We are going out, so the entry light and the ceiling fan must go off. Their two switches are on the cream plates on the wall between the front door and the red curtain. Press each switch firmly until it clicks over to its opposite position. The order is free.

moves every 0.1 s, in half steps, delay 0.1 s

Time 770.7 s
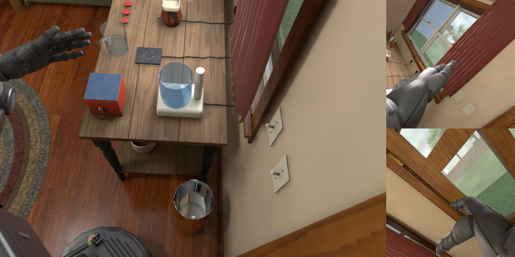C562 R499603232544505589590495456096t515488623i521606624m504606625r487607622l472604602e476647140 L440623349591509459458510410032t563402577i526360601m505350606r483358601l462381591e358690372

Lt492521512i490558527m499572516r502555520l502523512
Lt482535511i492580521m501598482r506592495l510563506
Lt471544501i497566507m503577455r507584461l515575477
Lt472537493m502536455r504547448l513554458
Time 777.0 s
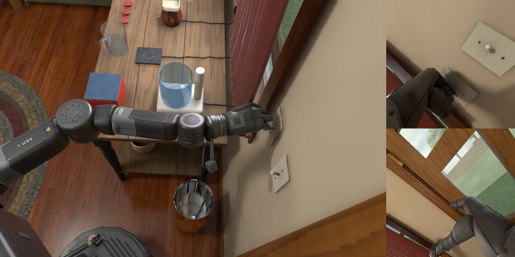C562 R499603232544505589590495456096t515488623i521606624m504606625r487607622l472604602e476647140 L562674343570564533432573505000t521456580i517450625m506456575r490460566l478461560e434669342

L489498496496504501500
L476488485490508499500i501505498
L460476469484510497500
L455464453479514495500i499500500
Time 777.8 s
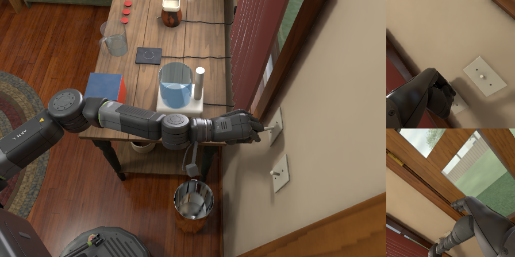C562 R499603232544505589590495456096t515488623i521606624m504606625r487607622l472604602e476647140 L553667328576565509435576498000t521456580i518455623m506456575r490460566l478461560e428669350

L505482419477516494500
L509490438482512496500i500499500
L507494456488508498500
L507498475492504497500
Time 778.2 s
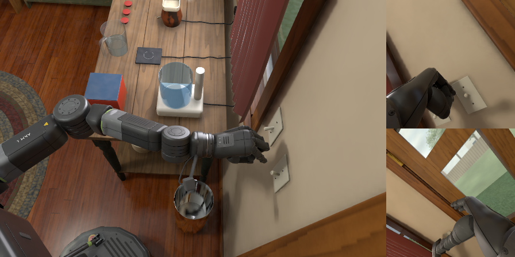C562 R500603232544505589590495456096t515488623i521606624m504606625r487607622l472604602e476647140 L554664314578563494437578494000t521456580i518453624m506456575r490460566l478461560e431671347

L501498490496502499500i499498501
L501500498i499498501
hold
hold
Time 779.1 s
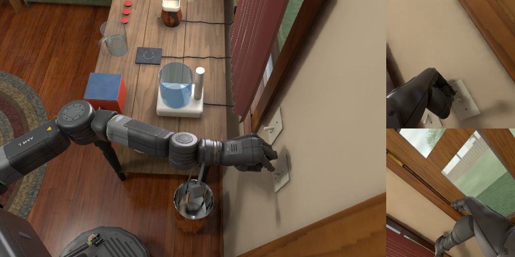C562 R499603232544505589590495456096t515488623i521606624m504606625r487607622l472604602e476647140 L559665308578562491438578492000t521456580i517453624m506456575r490460566l478461560e435670341

L508526503e510510491
L501526504
L499530504
L499534502
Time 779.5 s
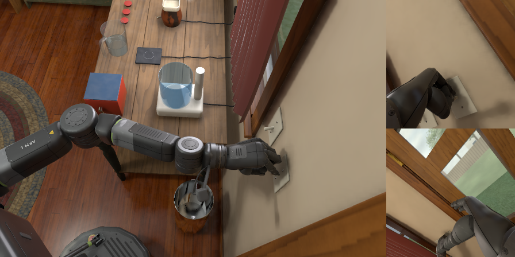C562 R499603232544505589590495456096t515488623i521606624m504606625r487607622l472604602e476647140 L562669308578562490438578492000t521456580i517452624m506456575r490460566l478461560e436671339

L501536504
L500530506
Li501506498
Li501505499
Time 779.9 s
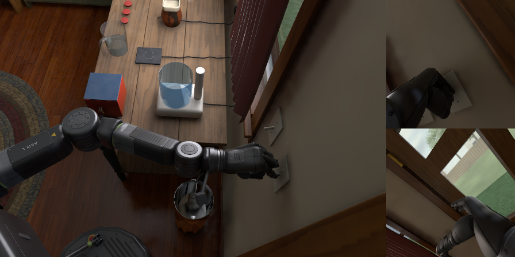C562 R499603231544505589590495456096t515488623i521606624m504606625r487607622l472604602e476647140 L562674307578561490438578493000t521456580i517449625m506456575r490460566l478461560e437675339

hold
hold
L486504510i500505498
L468498512501500503500
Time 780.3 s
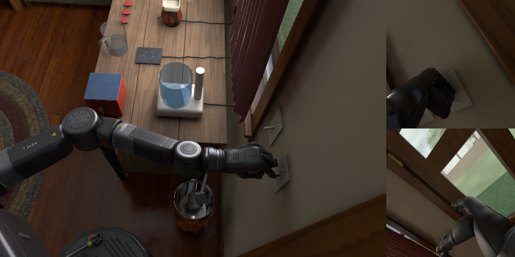C562 R499603231544505589590495456096t515488623i521606624m504606625r487607622l472604602e476647140 L561674307579561490438578493000t521456580i517449625m506456575r490460566l478461560e436676340

L440486513501500504500i501505498
L418474511500500506500i501504499
L399464509500500506500i500499501
L390460510502502507500i499497501
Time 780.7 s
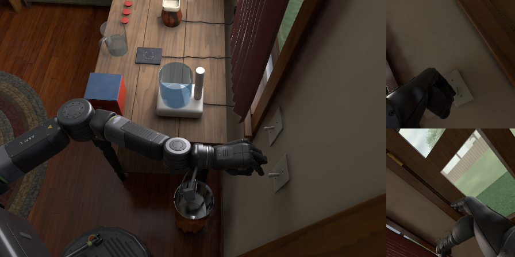C562 R500603232544505589590495456096t515488623i521606624m504606625r487607622l472604602e476647140 L552672309577563491436577493000t521456580i518455623m506456575r490460566l478461560e430674348

L385458508501502509500
L384458510
L400464507500500506500
L421470508
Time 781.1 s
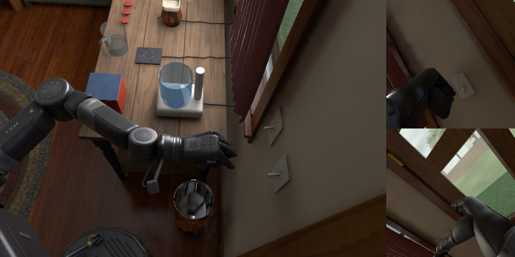C562 R499603232544505589590495456096t515488623i521606624m504606625r487607622l472604602e476647140 L531665311574566491433574493000t521456580i518454624m506456575r490460566l478461560e416667359

L454482505501502504500i500498501
L482492504
hold
hold
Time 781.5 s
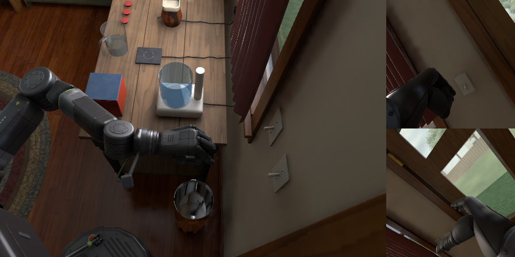C562 R499603232544505589590495456096t515488623i521606624m504606625r487607622l472604602e476647140 L521661312573568491432573494000t521456580i517453624m506456575r490460566l478461560e408663364

hold
hold
hold
L499498504
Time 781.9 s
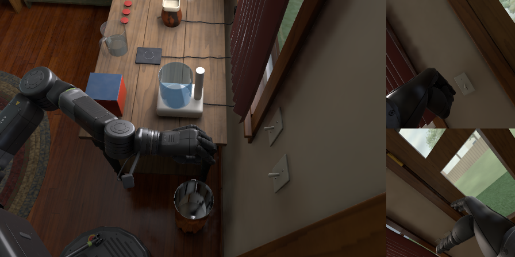C562 R499603232544505589590495456096t515488623i521606624m504606625r487607622l472604602e476647140 L521662312573568491431572494000t521456580i518452625m506456575r490460566l478461560e408663364

hold
hold
Lt500500502i499497501
Lt499501515i499483504m500499511r500501505l500501501
Lt497517537i500462504m499489532r499499524l500503514
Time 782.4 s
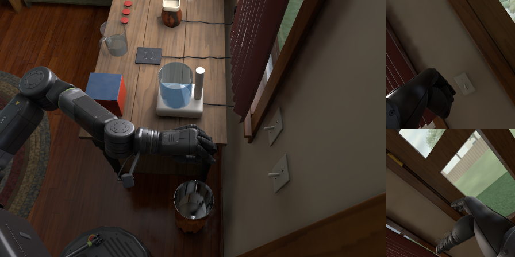C562 R499603232544505589590495456096t515488623i521606624m504606625r487607622l472604602e476647140 L521661312573568491431572494000t521456582i517450625m506456575r490460566l478461560e408663364

Lt495545541i501452500m498459547r498473550l498490538
Lt495552528i504464498m498446539r497446550l494458546
Li504479496m499455518r498436529l493437529
Lt499519498i503489497m500476502l495445506
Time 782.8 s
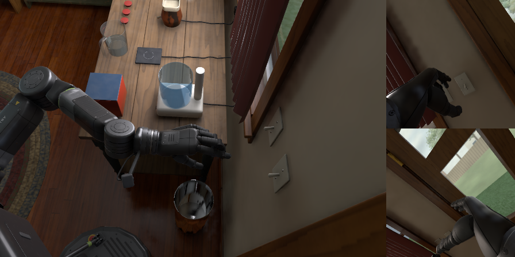C562 R499603232544505589590495456096t515488623i521606624m504606625r487607622l472604602e476647140 L521661312573568491431573494078t516501626i519402627m504413625r488425622l475440606e408663364

Lt500507498m500486499l500475496
Lr500494499l501491496
Lm500495500l501495497
hold
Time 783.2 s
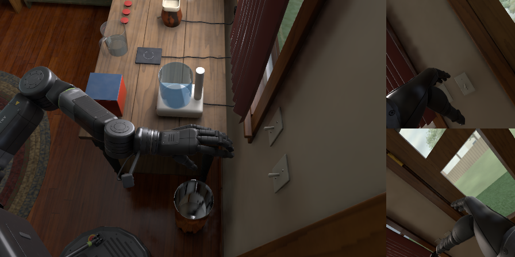C562 R499603232544505589590495456096t515488623i521606624m504606625r487607622l472604602e476647140 L521661312573568491431573494096t515512623i521394624m504395625r487395622l472400605e408663364

hold
hold
hold
hold
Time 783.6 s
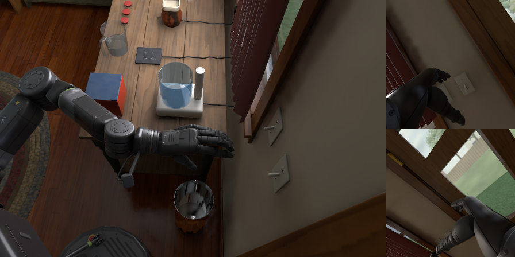C562 R499603232544505589590495456096t515488623i521606624m504606625r487607622l472604602e476647140 L521661312573568491431573494096t515512623i521394624m504394625r487393622l473397603e408663364

hold
hold
hold
